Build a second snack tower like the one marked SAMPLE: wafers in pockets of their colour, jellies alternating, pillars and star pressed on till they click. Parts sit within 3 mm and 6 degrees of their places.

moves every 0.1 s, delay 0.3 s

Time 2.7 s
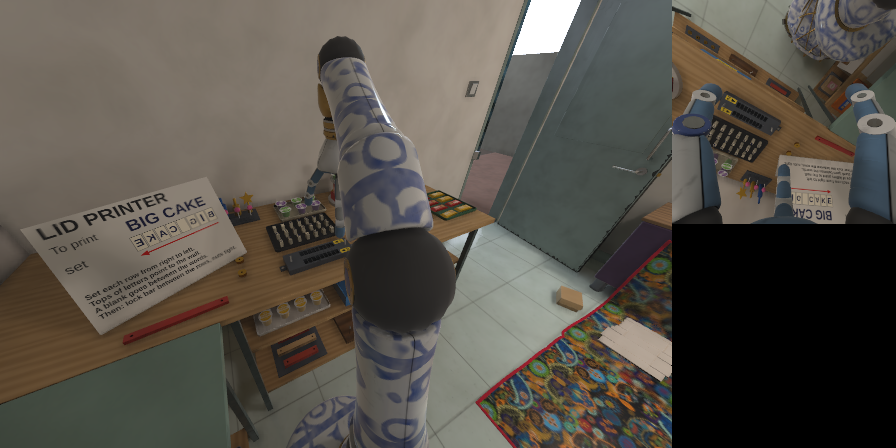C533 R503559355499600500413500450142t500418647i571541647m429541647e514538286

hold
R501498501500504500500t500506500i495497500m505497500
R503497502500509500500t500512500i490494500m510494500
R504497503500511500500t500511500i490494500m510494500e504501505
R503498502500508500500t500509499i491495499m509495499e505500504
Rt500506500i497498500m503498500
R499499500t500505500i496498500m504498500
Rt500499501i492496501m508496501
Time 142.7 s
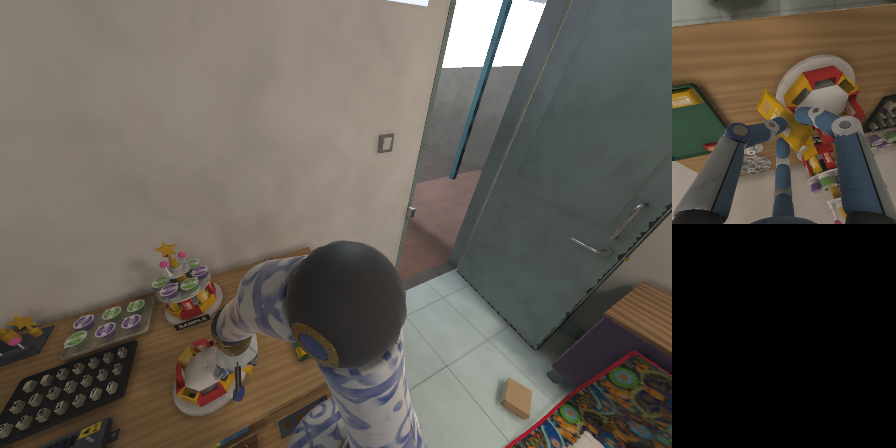C534 R434654322470594518407467516022t500495645i522510647m475512646e504539277

hold
hold
hold
hold
hold
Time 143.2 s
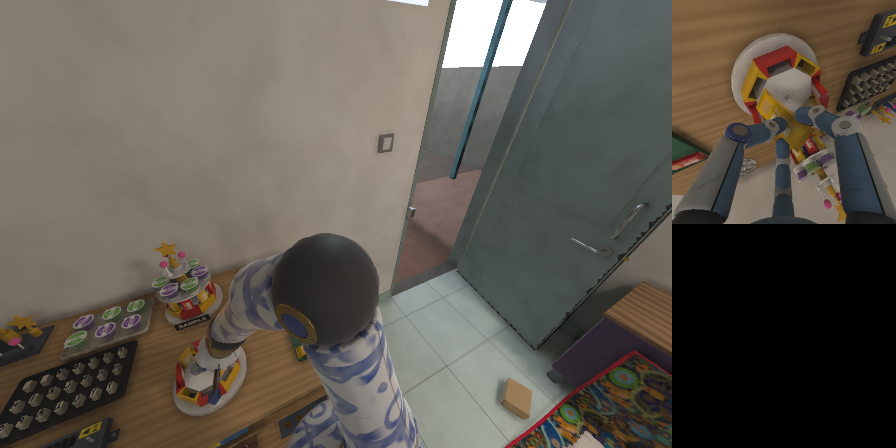C534 R422655322453586519416450521022t500495645i522510647m475512646e500540281

hold
hold
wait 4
R501505498500499502500
R503512498501498504500
R504513500501498504500
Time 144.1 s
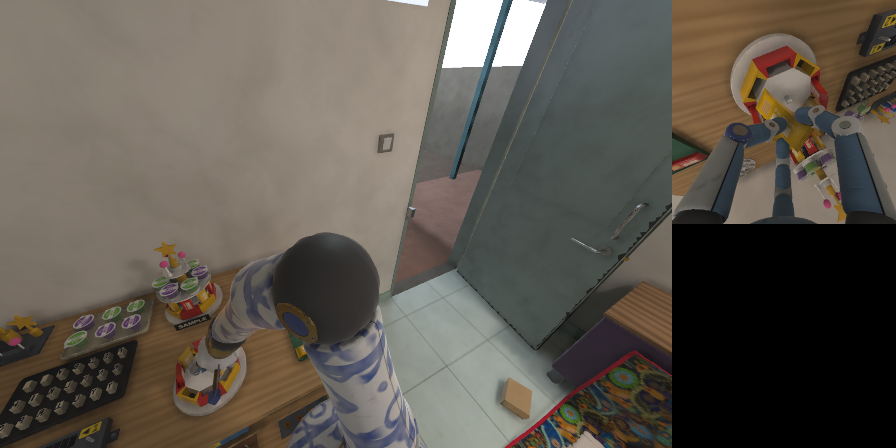C534 R421655322453586518416450521022t500495645i522510647m475512646e500540281

R503509500500499503500
R501507498e501508528
R501505496e498507521
R502506497498500501500e498507519
R504509503492499502500
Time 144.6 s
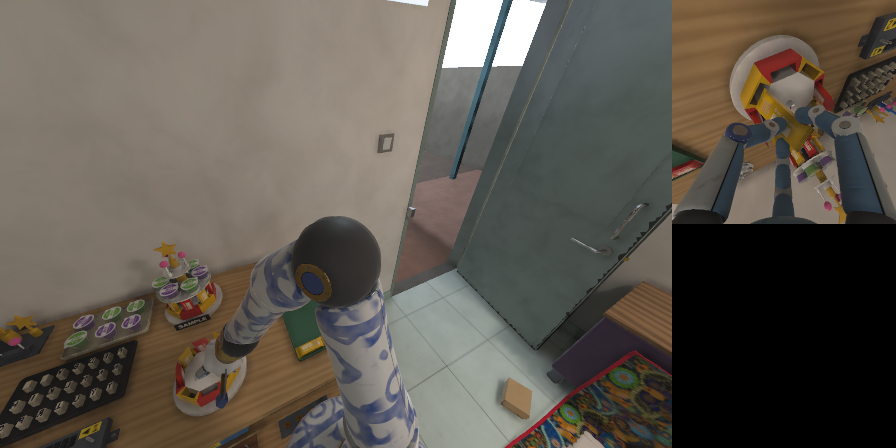C534 R422660322449584518418446518022t500495645i522510647m475512646e503542292

R507511508487499503500
R514512505490500503500
R518512498
R512512495
R505512497
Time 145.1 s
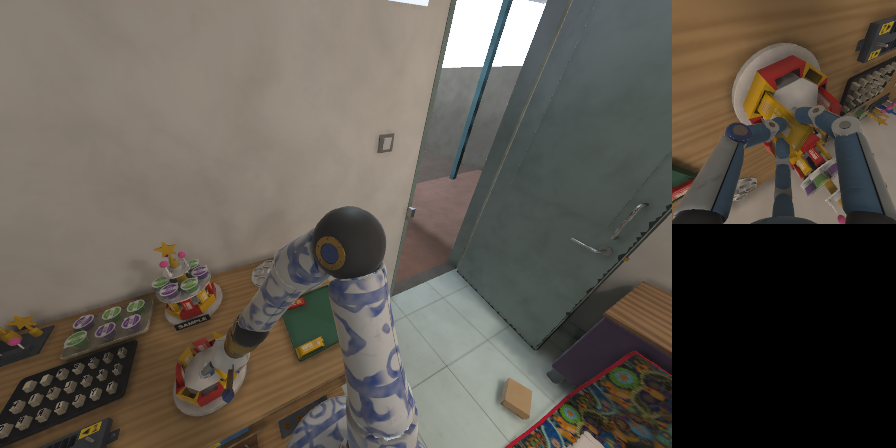C534 R424664324446584508419446525022t500495645i522510647m475512646e507546304

hold
hold
R501500498
hold
hold
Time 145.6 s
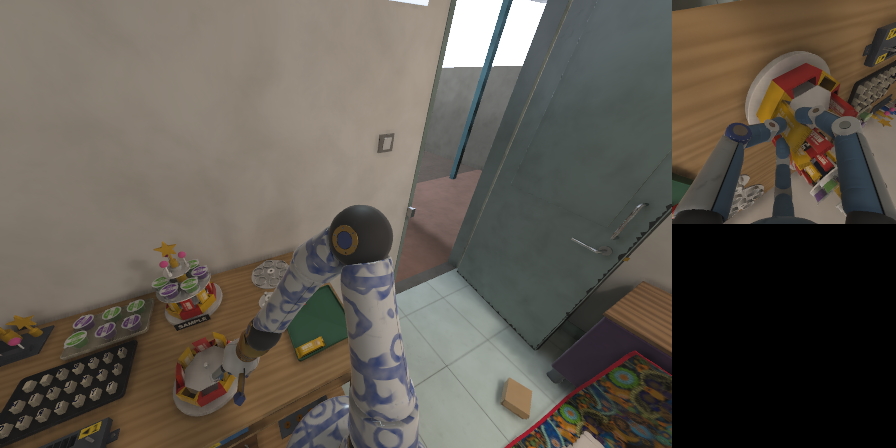C534 R428669323446584507420446525022t500495645i522510646m476512646e512551314

hold
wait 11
R502501500500500498500
R501501500499500497500
R500502499
R501504499500500499500
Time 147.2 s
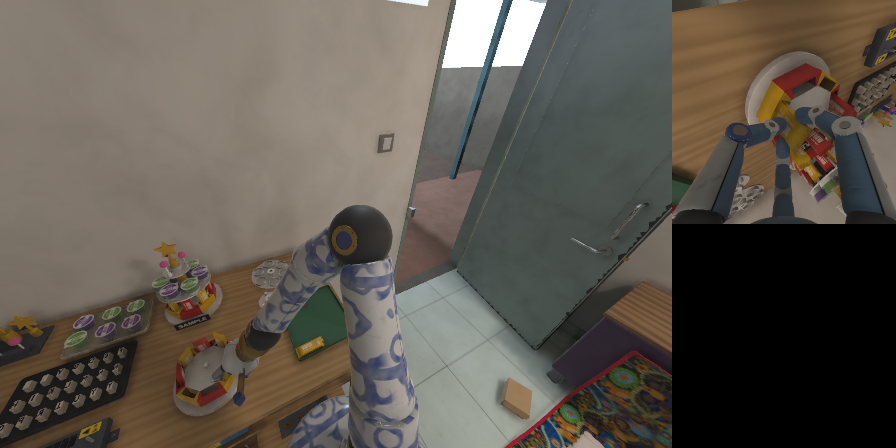C534 R428669323446584507420446525022t500495645i522510646m476512646e512551314

hold
R501502499
hold
hold
hold
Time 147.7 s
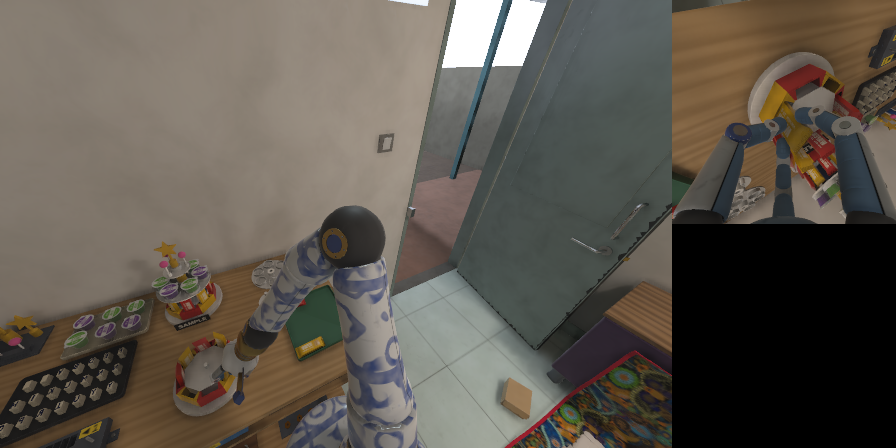C534 R428670323449586506418449526022t500495645i522510646m476513646e508550312

Rt500495501i496500499m504499499
Rt500484502i500503500m501501500
Rt500477502i503504500m498502500
Rt500481501i503504500
Ri503503500m498502500
Ri501501500
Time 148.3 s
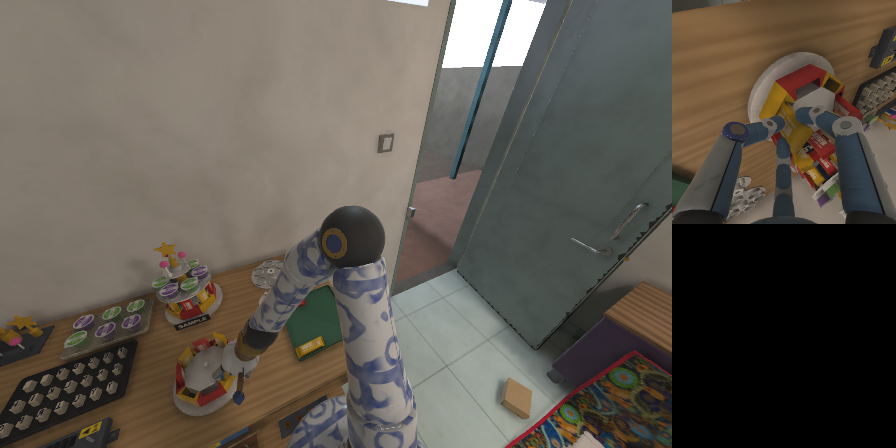C534 R428670323449586506418449526027t500489646i523511647m476513646e508550312

Rm499500500
hold
hold
R507498497
R514495497500500499500
R523491503501497492500
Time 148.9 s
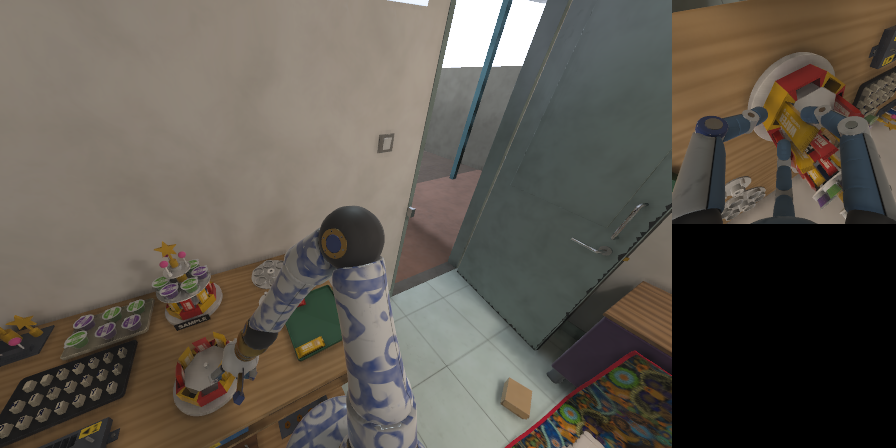C534 R428671323449586506418449526044t500470647i526515647m474515646e508550312

R528488511503494485500
R533489516504491480500m501500500e473487456
R544499523504488474500
R554511529504486468500
R555516530503486466500
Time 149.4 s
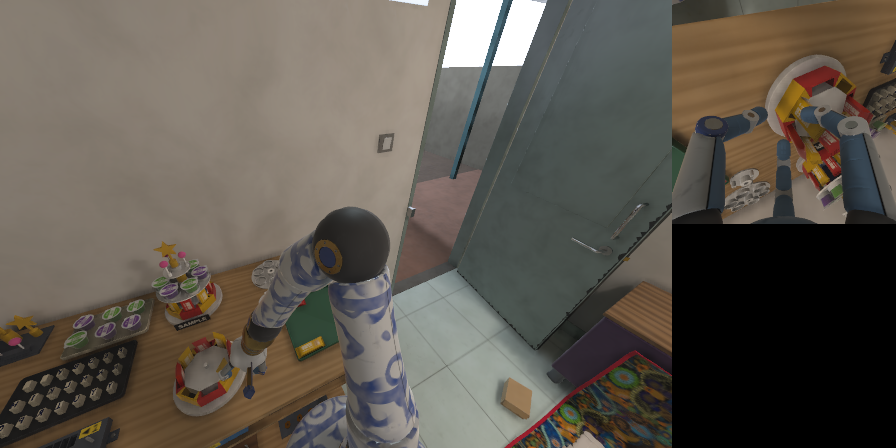C534 R436667325458591506412458521044t500470647i526515647m473515646e506544298

R554518529502486466500
R552520528500486467500
R543520523499488472500
R528518514499493481500
R515514506500496489500
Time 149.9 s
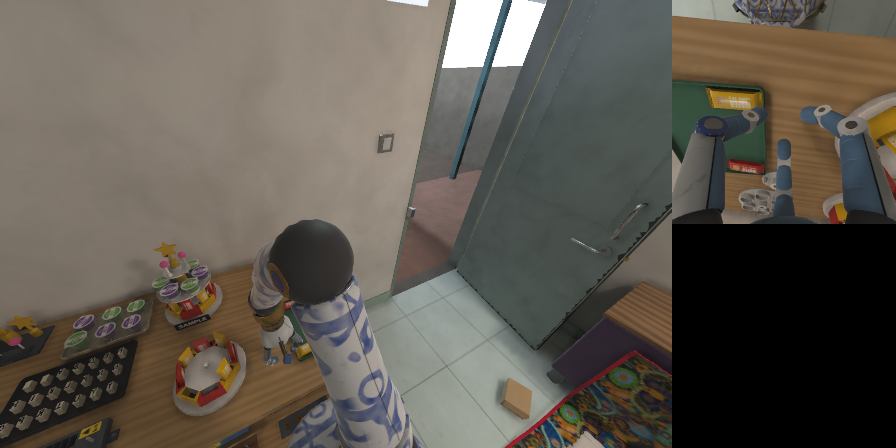C534 R464672339508600505400508496044t500470647i526515647m474515646e494546296

R507507502
hold
R501500499
hold
R499505500
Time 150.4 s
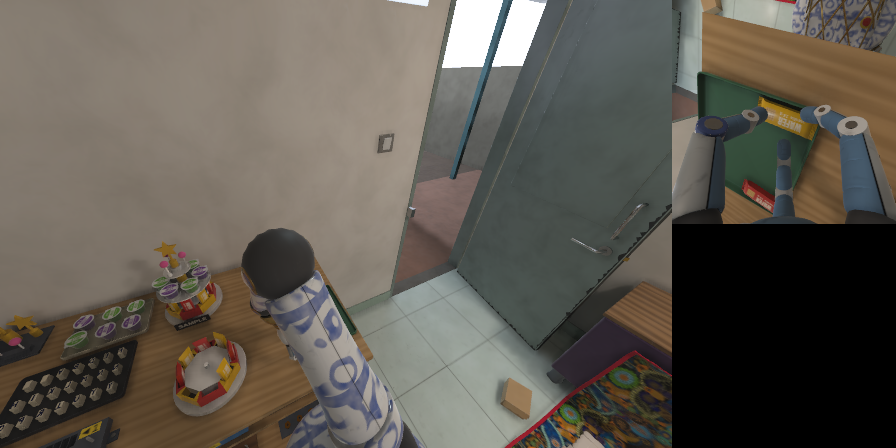C534 R478680347537593506409537483044t500470647i526515647m474515646e483554303

R498513502500501500500
R497515503500502500500
R497509504
R498503504
R497501505
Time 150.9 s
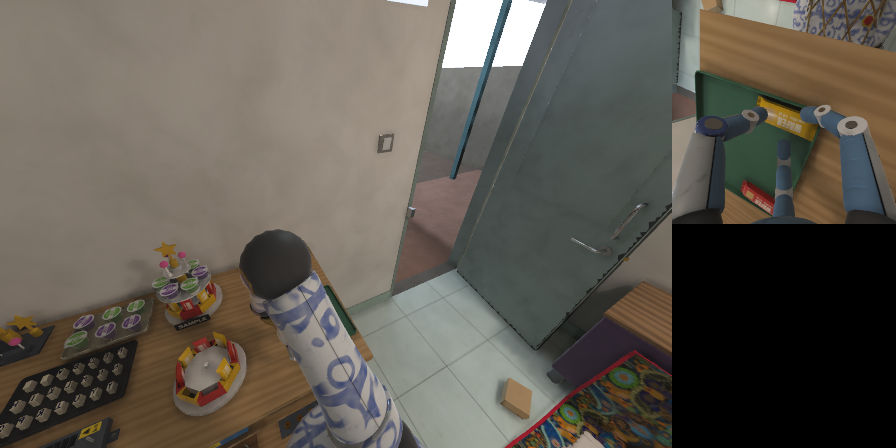C534 R478682347537593506409537484044t500470647i526515647m474515646e481556305

R498501504
R500503500
R501504497
R501505498
R501504499
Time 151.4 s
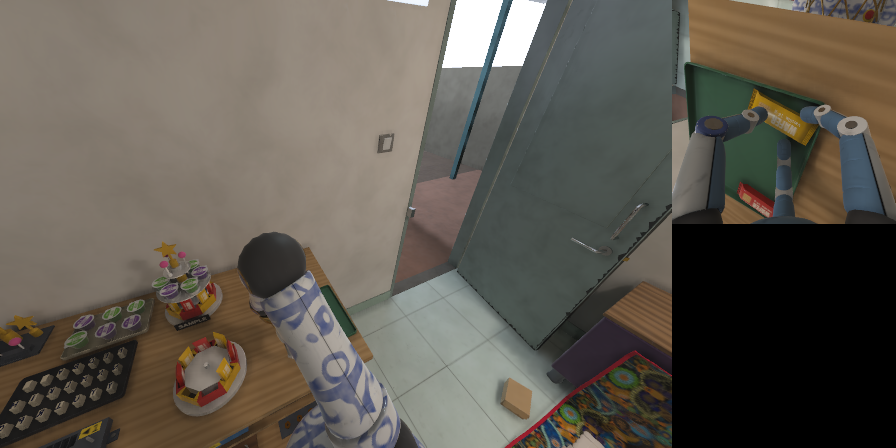C534 R476685350537593505408537485044t500470647i526515647m474515646e479558307

R501502499
Rt500503500i498499500m501499501
Rt500505500i496498500m504498500
Rt500505500i496498500
Rt500505500i500501500m500501500
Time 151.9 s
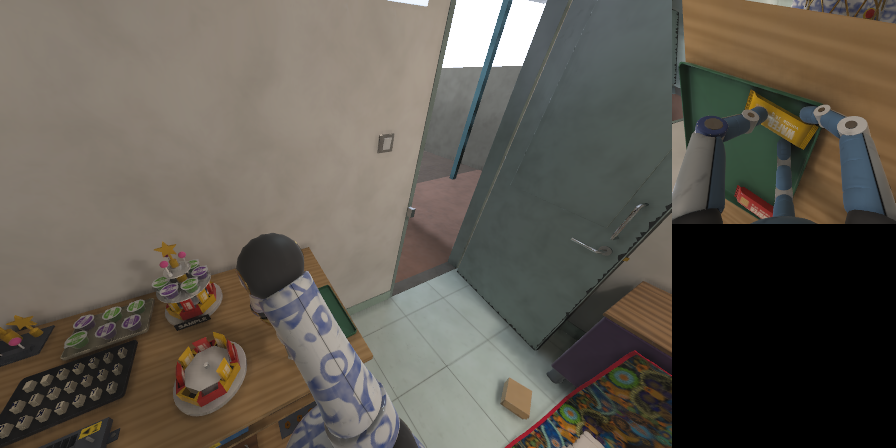C534 R476686350537593505408537485043t500470647i526514646m475515646e479559308

R501501499t500505500i500501500
Rt500505500
Rt500505500m500501500
Rt500505500
Rt500505500
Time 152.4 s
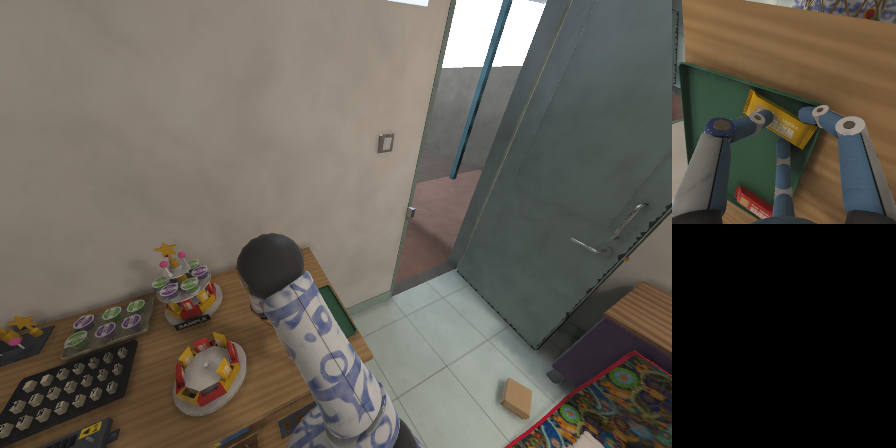C534 R476686350537593505408537485036t500478647i525514647m475513646e479559308

Rt500506500
Rt500506499
Rt500507499
Rt500508499
Rt500508499
Rt500509498
Rt500510498
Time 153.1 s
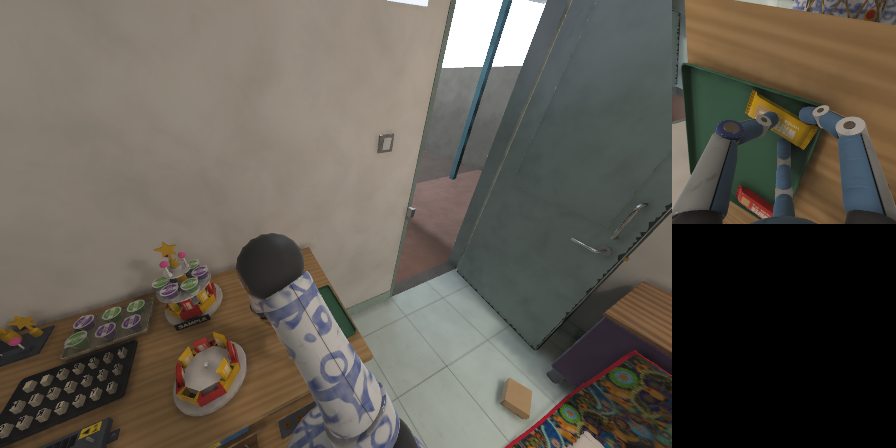C534 R476686350537593506409538485033t500484648i525514647m475514647e478559308

Ri499499500
Rt500509495i494496498m505497498
Rt500510495i493496498m506496498
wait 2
R500498499
R499490498500501501500
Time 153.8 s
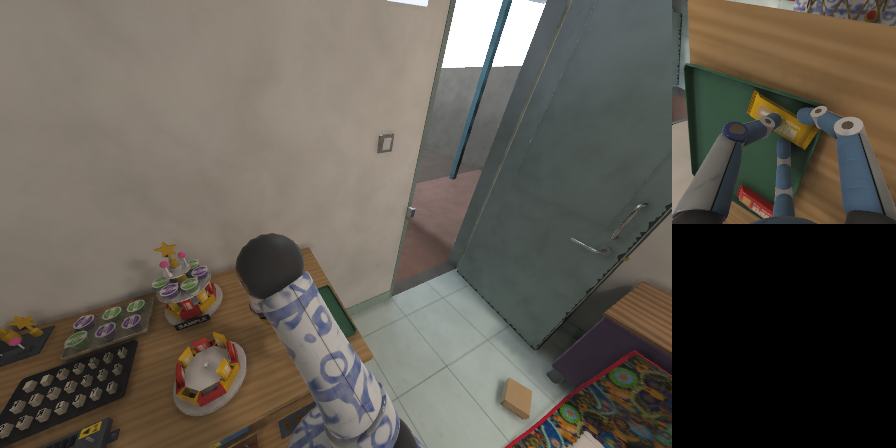C534 R476686350538592506409538485027t500488648i523512646m477513646e478559307

R496476493504504502500
R492467485508508503500m505499499
R486470474514515504500
R479478465519522506500
R476485461522524508500
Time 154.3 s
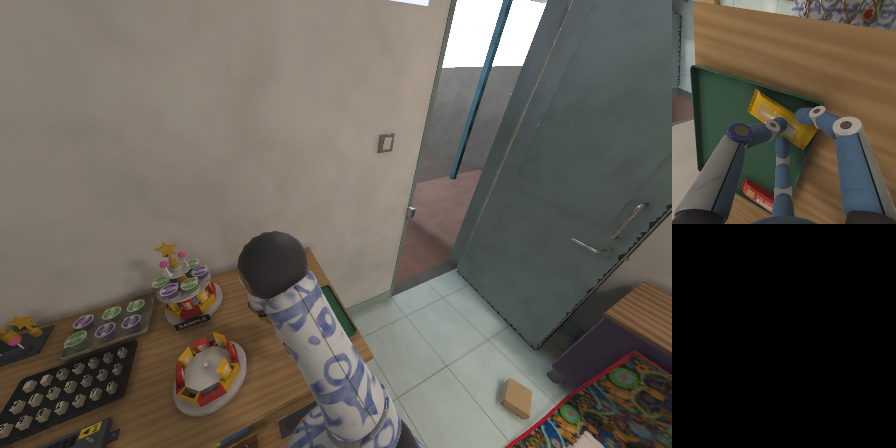C534 R475680349536593507408537488020t500496645i522511646m477511646e481555303

R476489460522524510500
R475491462521525511500
R474492464520525513500
R472492468520524514500
R471492471520523515500
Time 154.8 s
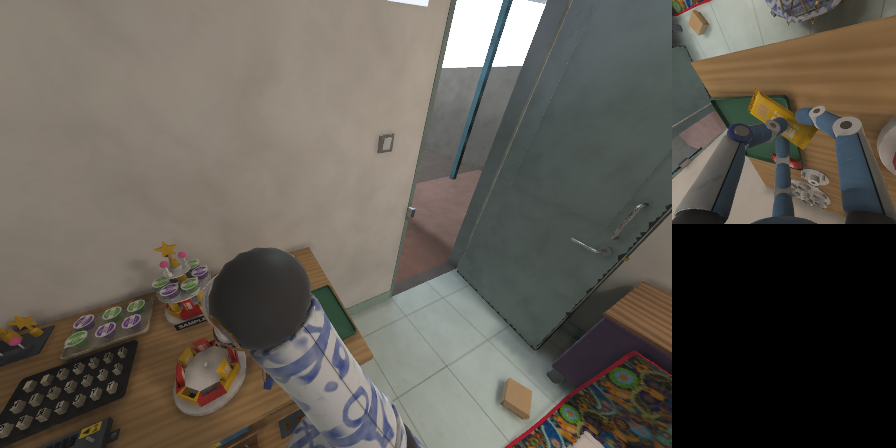C534 R464669332530592526408521534020t500496645i522511646m477511646e484546282

R469492474519523516500
R468492478519522518500
R466492482519521519500
R464492485518521520500
R461492490518520522500
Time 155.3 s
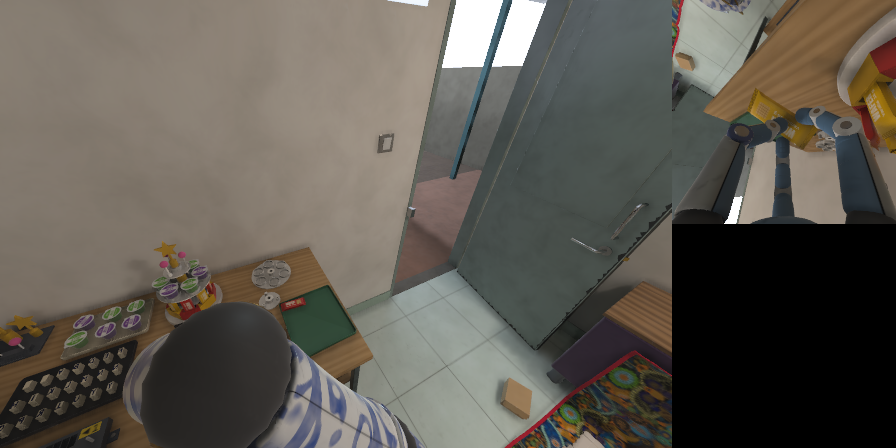C534 R448664316523585548433479571020t500496645i522511646m477511646e481547265

R460493494518519522500
R459493496517518523500
R458493498517517525500
R458495499516516526500
R460498499515514525500
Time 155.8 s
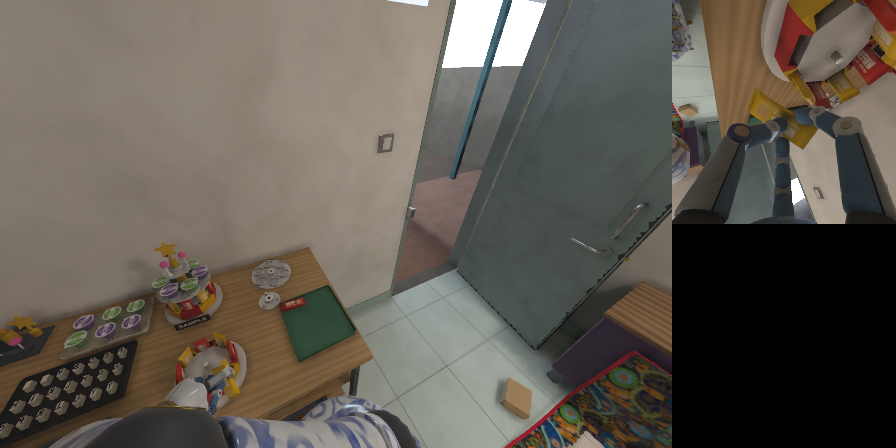C534 R427659310516572567479436574020t500496645i522511646m477511646e472555249

R470503500512510519500
R481506500508506513500
R492505500
R499502500501500502500
hold
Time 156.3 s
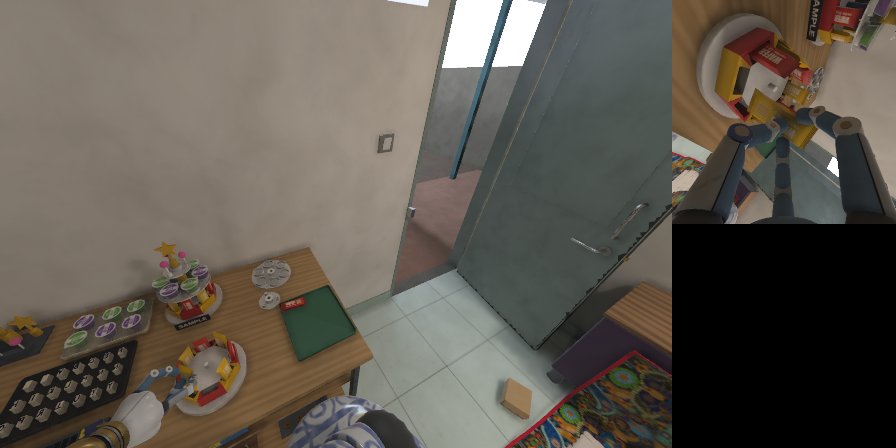C534 R406656310510557581529420553020t500496645i522511646m477511646e462570236

R501501499
R501502499
R502507498502500499500
R502513498504500498500
R501513498
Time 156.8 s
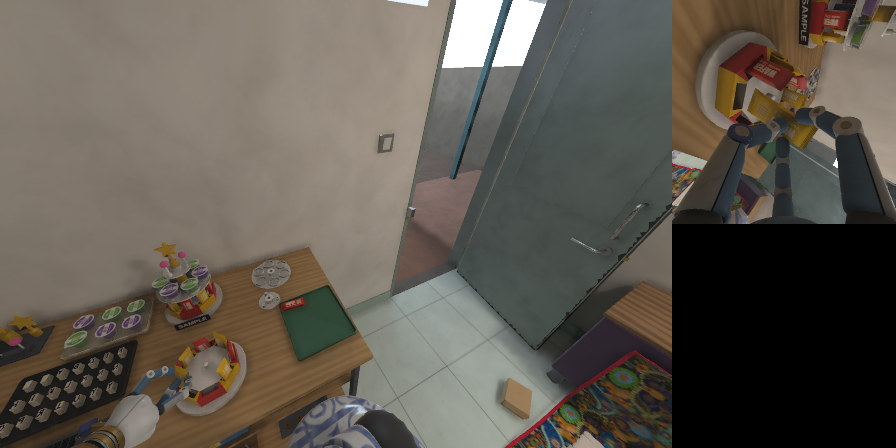C534 R403657310508555583535421550020t500496645i522511646m477511646e460573235

R502510498
R504507498
R503506498500500498500
R497507499498500492500
R491510500496500487500
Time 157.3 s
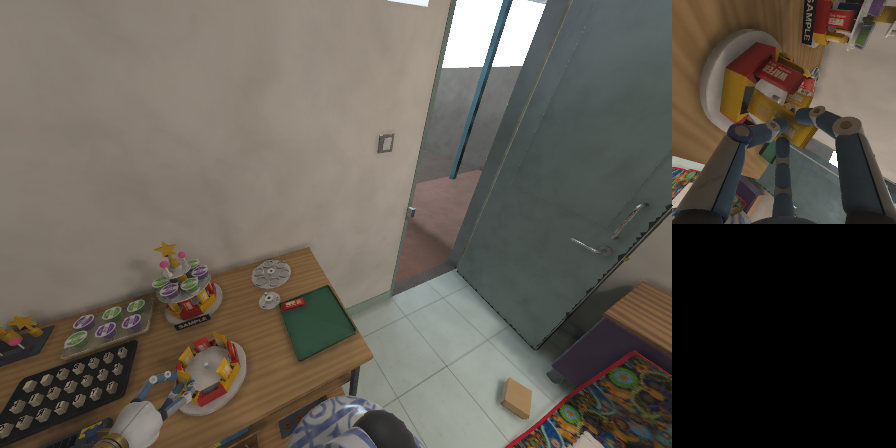C534 R404662310509552585534418547020t500496645i522511646m477511646e458578232

R492513496497500490500
R496514491
R499513492
R500513496
hold
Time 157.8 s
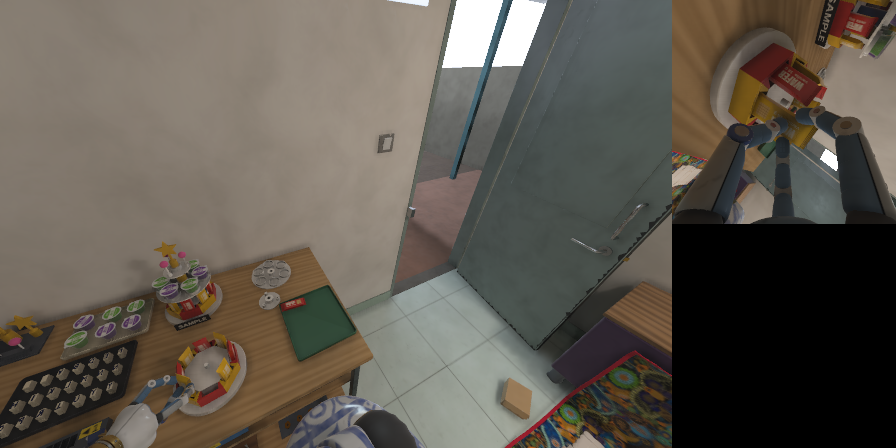C534 R402667309517554583522416550020t500496645i522511646m477511646e453582236

R501502499
hold
hold
hold
hold
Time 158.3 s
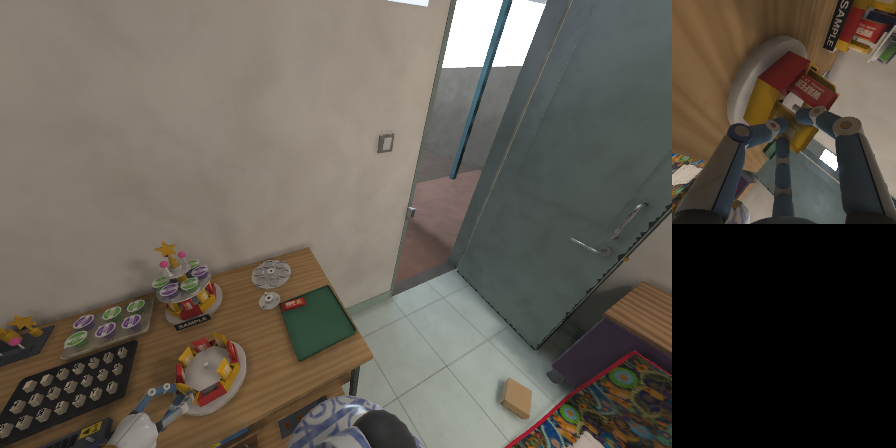C534 R401672307517553583522416550020t500496645i522511646m477511646e451586235

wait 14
R501501500497500501500
R501501500493500502500
R501502500
R501503500
R501503499
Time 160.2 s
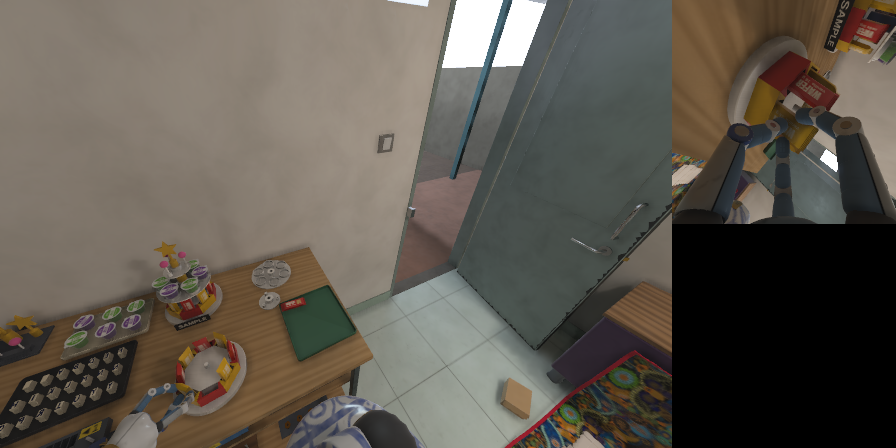C534 R401672307516555582522417551020t500496645i522511646m477511646e452585236

hold
R501502500
hold
hold
hold
Rt500498500i496499499m503498499
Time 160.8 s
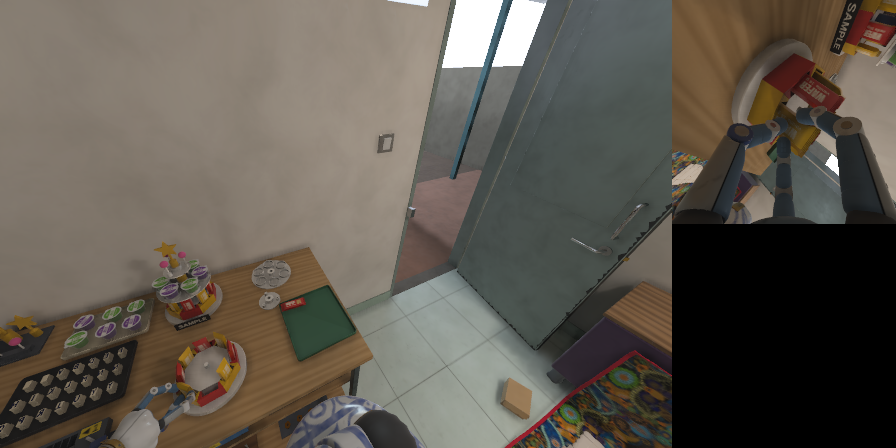C534 R401673307516559579523420555020t500496645i522512646m478513646e452583237

Rt500489502i499500500m501500500
Rt500479502i502502500m498502500
Rt500477501i504503500m497502500
Rm497502500
Rt500493500
R501500499
hold
